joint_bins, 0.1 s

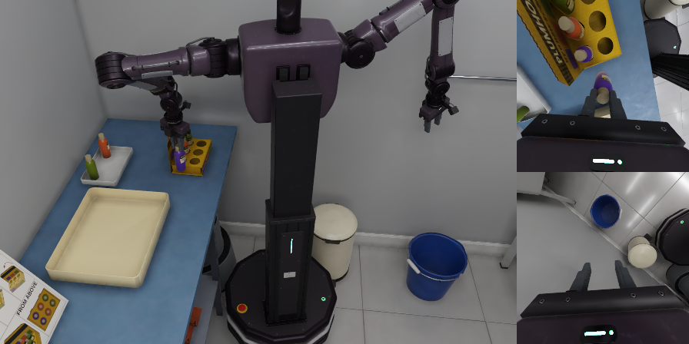R joints -2 129 -84 118 5 -3 66, 134 -599 1042, 14 -21 -97, -45 86 -26, 44. L joints 73 102 -116 127 -52 -22 -113, 217 386 978, 0 0 -100, -65 -76 0, 22. Torso joints 922. Base. Camera -1246 249 2109, 74 -9 -66, -13 -99 -1

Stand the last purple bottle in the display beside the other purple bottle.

128 128 128 128 128 128 128 102 130 108 132 124 121 127 143 23 128 128 128 128
